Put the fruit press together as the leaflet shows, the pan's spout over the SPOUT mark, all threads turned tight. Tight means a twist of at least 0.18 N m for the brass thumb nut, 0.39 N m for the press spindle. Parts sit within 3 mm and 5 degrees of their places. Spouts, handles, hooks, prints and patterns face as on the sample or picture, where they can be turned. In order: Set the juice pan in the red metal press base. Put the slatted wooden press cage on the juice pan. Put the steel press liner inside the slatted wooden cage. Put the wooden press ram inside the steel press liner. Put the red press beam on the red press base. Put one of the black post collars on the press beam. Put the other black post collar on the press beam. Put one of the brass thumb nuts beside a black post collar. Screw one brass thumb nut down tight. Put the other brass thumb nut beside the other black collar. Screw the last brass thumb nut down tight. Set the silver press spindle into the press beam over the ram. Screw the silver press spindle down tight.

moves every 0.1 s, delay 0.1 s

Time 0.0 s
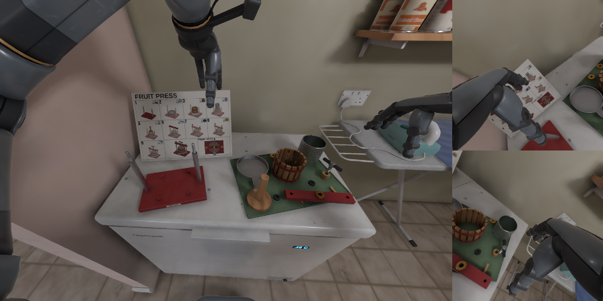C541 R607553331500600499503501600096t517487622i529606624m506607625r482607621e628564242 L493529348500600500498500400096t517513622i529394623m506393625r482393621e413516299 E502541

hold
E492499
E472498
E443496
E412494
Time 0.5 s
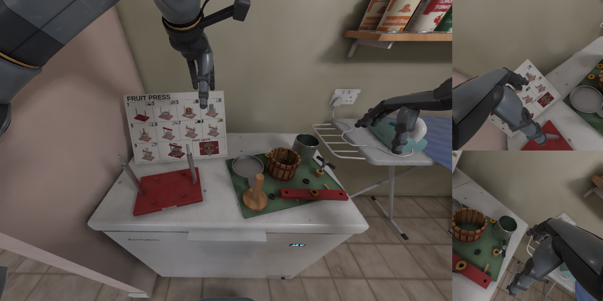C541 R600553338500600499496501600096t517487622i529606624m506607625r482607621e627564250 L485529347500600500504500400096t517513622i529394623m506393625r482393621e409517293 E498541

E383492
E362490
E349489
E346489
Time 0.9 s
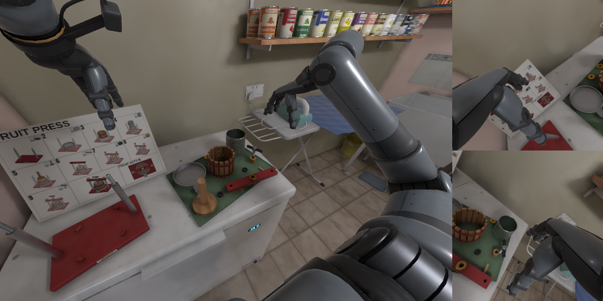C539 R535554372500600500448501585096t517487622i529606624m506607625r482607621e601565309 L430530323500600500553500415096t517513622i529394623m506393625r482393621e390517239 E469539

E352489
E367490
E391492
E422494
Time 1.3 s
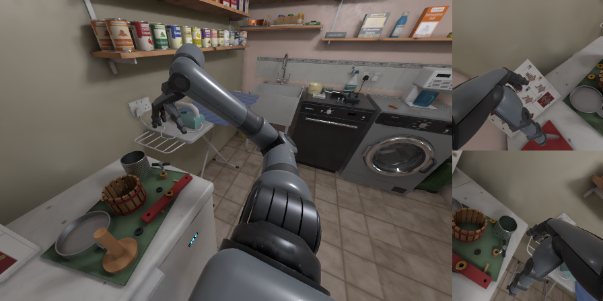C536 R444555364501600500407501537096t517487622i529606624m506607625r482607621e535566352 L389531262500600500593500463096t517513622i529394623m506393625r482393621e406518170 E432536

E455497
hold
hold
hold
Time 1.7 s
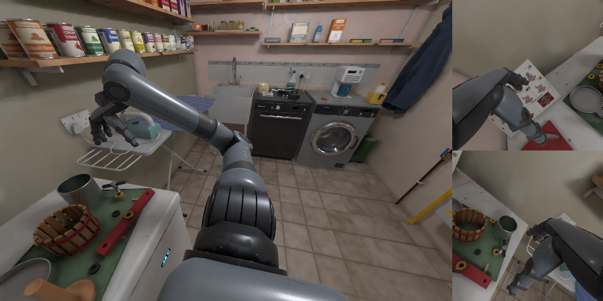C535 R417555349501600500402501517096t517487622i529606624m506607625r482607621e509566356 L384531238500600500599500483096t517513622i529394623m506393625r482393621e420519152 E420535

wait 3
R500499500 L500499500
R500495500e500495500 L500495500e500495500
R500489500e500489500 L500489500e500488500
R500482500e500482500 L501482500e500482500
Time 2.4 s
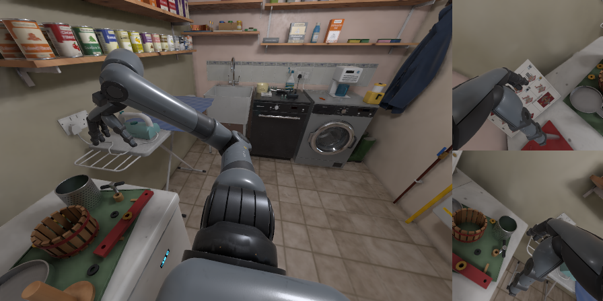C535 R417555348501600500401501517096t517487622i529606624m506607625r482607621e508566356 L384531237500600500599500483096t517513622i529394623m506393625r482393621e421518151 E420535

R501476499e499477500 L501476499e500479501
R501473499e499475501 L500473499e500477501
R500476500e499477500 L500477500e500478501
R500479500e500479500 L500479500e500479500
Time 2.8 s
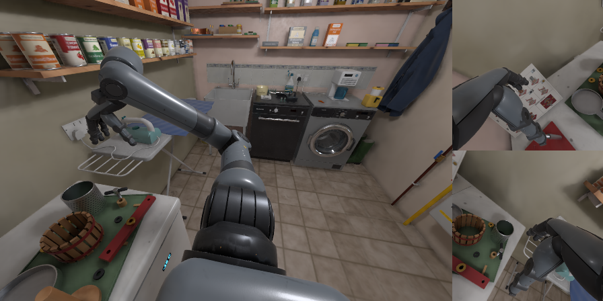C535 R417554348501600500401501517096t517487622i529606624m506607625r482607621e508565356 L384530237500600500599500483096t517513622i529394623m506393625r482393621e421518152 E420535

R500479500e500479500 L500479500e500479500
R500479500e500479500 L500478500e500478500
R500479500e500479500 L500479500e500478500
R500479500e500479500 L500479500e500479500
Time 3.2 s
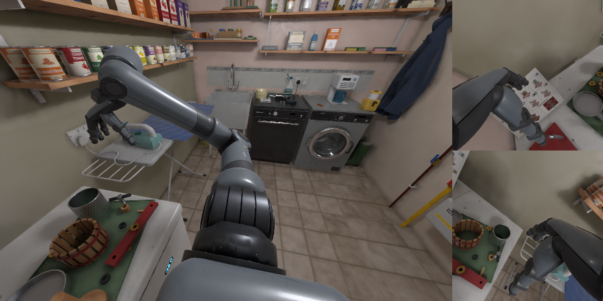C535 R417554348501600500401501517096t517487622i529606624m506607625r482607621e508565356 L384530237500600500599500483096t517513622i529394623m506393625r482393621e421518152 E420535

R500481500e501481500 L500481500e500480499
R500487500e502485499 L500487500e500483498
hold
hold
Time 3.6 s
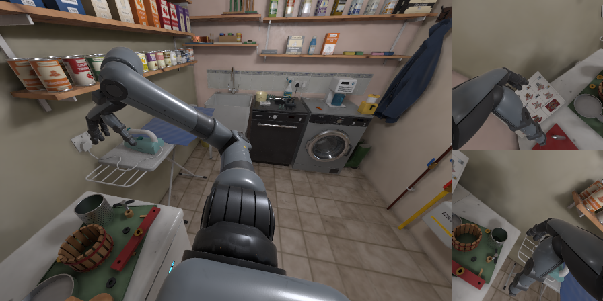C535 R417555348501600500401501517096t517487622i529606624m506607625r482607621e508566356 L384531237500600500599500483096t517513622i529394623m506393625r482393621e421518152 E420535

hold
L500499500
hold
hold
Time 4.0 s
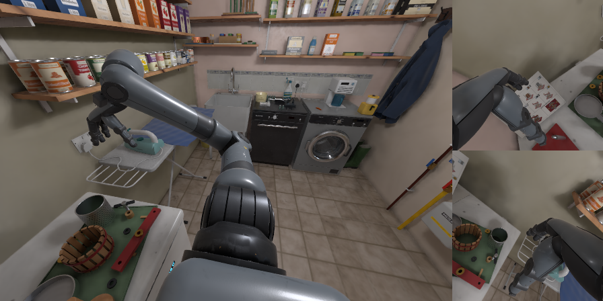C535 R417555348501600500401501517096t517487622i529606624m506607625r482607621e508566356 L384531237500600500599500483096t517513622i529394623m506393625r482393621e421518151 E420535

B500500497
B500500491
B500500484
B500500477
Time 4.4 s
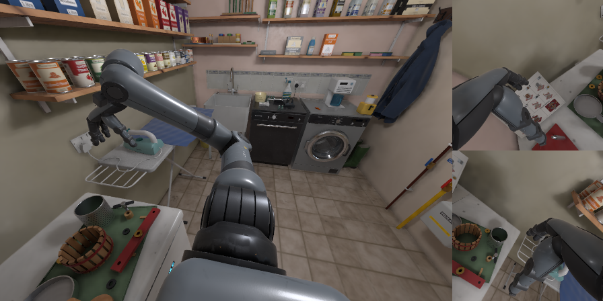C535 R417555348501600500401501517096t517487622i529606623m506607625r482607621e508566356 L384531237500600500599500483096t517513622i529394623m506393625r482393621e421518152 E420535

B500500472
R501499501 B500500466
B500500461
R501500500 L500500501 B500500456
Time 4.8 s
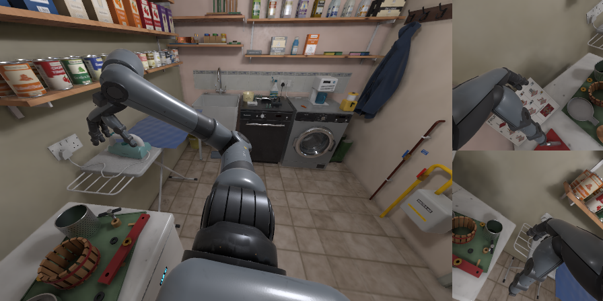C535 R417555348501600500401501517096t517487622i529606624m506607625r482607621e508566356 L384531237500600500599500483096t517513622i529394623m506393625r482393621e421518151 E420535

B500500452
R501500501 B500500447
L501499501 B500500441
B500500437
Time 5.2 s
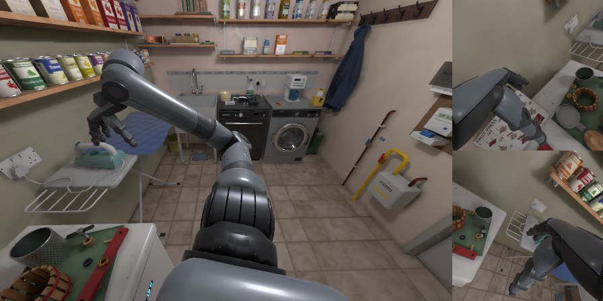C535 R417555348501600500401501517096t517487622i529606623m506607625r482607621e508566356 L384532237500600500599500483096t517513622i529394623m506393625r482393621e421518152 E420535

B500500433
B500500430
B500500426
R501499500 B500500423
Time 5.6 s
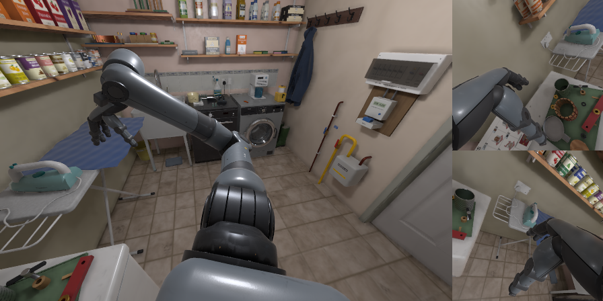C535 R417555348501600500401501517096t517487622i529606623m506607625r482607621e508566356 L384531238500600500599500483096t517513622i529394623m506393625r482393621e421518152 E420535

B500500420
R501500500 B500500418
R501500500 B500500417
B500500416
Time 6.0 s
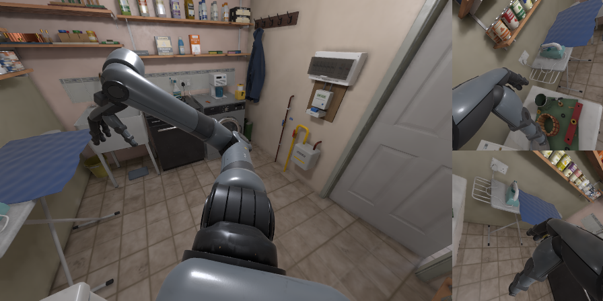C535 R417555348501600500401501517096t517487622i529606623m506607625r482607621e509566356 L384531238500600500599500483096t517513622i529394623m506393625r482393621e421518152 E420535

B500500416
B500500415
B500500415
B500500416
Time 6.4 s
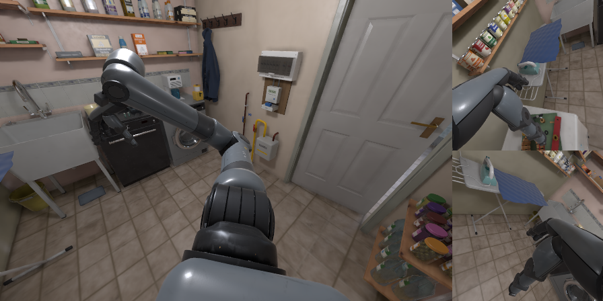C535 R417555349501600500401501517096t517487622i529606623m506607625r482607621e509566356 L384531238500600500599500483096t517513622i529394623m506393625r482393621e421518152 E420535

B500500418
B500500420
B500500421
B500500424
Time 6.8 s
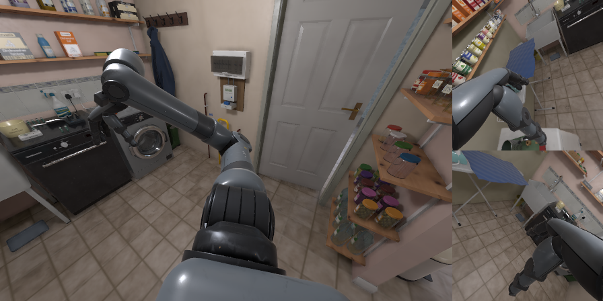C535 R417555348501600500401501517096t517487622i529606623m506607625r482607621e509566356 L384531238500600500599500483096t517513622i529394623m506393625r482393621e421518152 E420535

B500500427
B500500431
B500500434
B500500439
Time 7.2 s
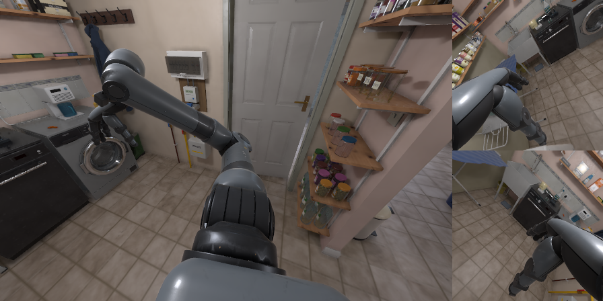C535 R417555348501600500401501517096t517487622i529606623m506607625r482607621e508566356 L384531238500600500599500483096t517513622i529394623m506393625r482393621e421518152 E420535

B500500443
B500500448
R499500499 L500500499 B500500453
B500500459
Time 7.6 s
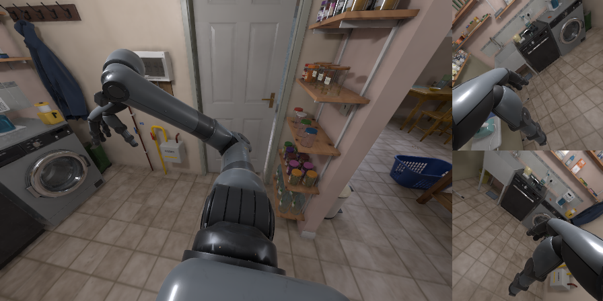C535 R417555348501600500401501517096t517487622i529606623m506607625r482607621e508566356 L384531238500600500599500483096t517513622i529394623m506393625r482393621e421518152 E420535

B500500464
R500499499 B500500469
B500500475
R500500499 L500500499 B500500482
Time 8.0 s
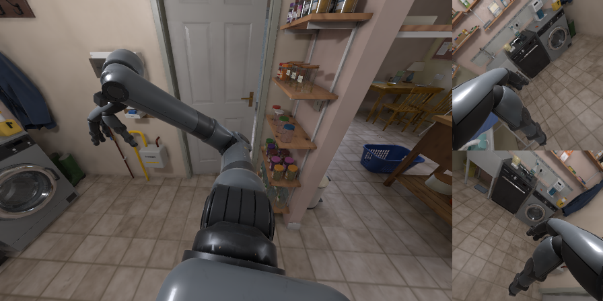C535 R417555348501600500401501517096t517487622i529606623m506607625r482607621e508566356 L384531238500600500599500483096t517513622i529394623m506393625r482393621e421518152 E420535

B500500488
R499500498 L500500498 B500500494
B503500498
B511500500
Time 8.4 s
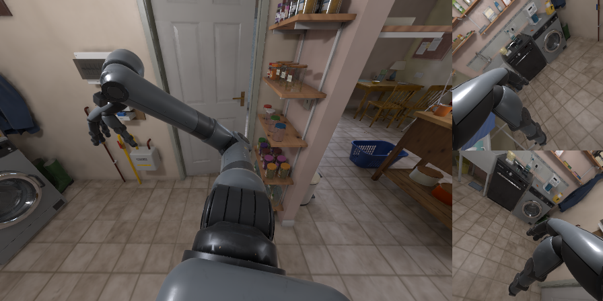C535 R417555348501600500401501517096t517487622i529606624m506607625r482607621e508566356 L384531237500600500599500483096t517513622i529394623m506393625r482393621e421518151 E420535

B522500500
B534500500
B544500500
B552500500
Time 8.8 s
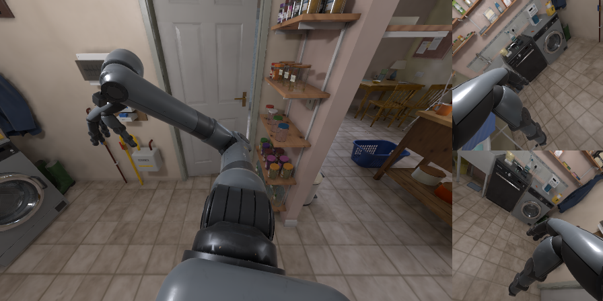C535 R417555348500600500401500517096t517487622i529606623m506607625r482607621e507566357 L384531237499600500599501483096t517513622i529394623m506393625r482393621e419518152 E420535

B558500500
B562500500
B563500500
B563500500
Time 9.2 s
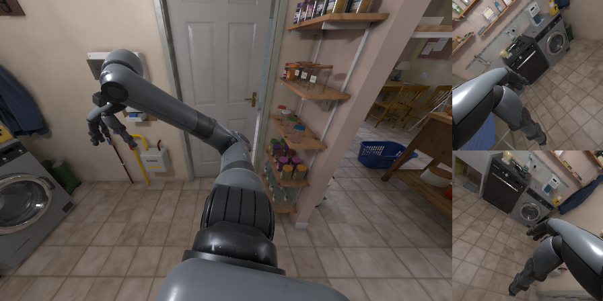C535 R417555348501600500401501517096t517487622i529606623m506607625r482607621e508566356 L384531237500600500599500483096t517513622i529394623m506393625r482393621e421518151 E420535

B560500500
B555500499
B548500499
B538500500
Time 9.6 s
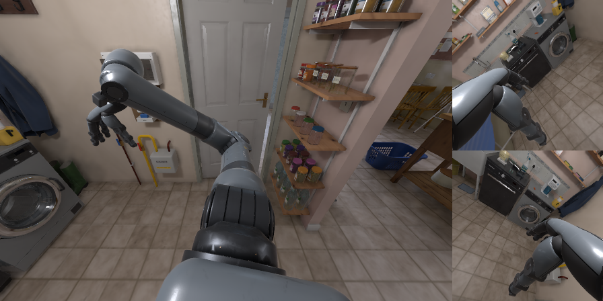C535 R417555348501600500401501517096t517487622i529606623m506607625r482607621e509566356 L384532237500600500599500483096t517513622i529394623m506393625r482393621e422518151 E420535

B528500500
B517500500
hold
B500500504
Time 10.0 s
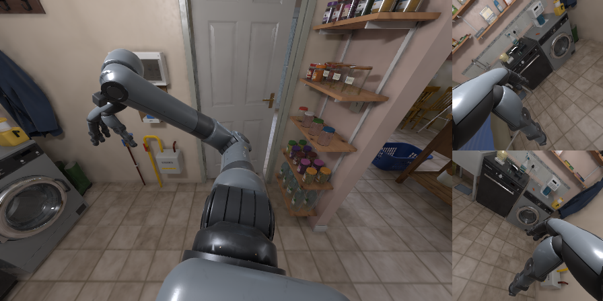C535 R417555348501600500401501517096t517487622i529606623m506607625r482607621e509566356 L384532237500600500599500483096t517513622i529394623m506393625r482393621e422518151 E420535

B499500510
B499500518
B500500525
R497500499 L497501498 B500500531
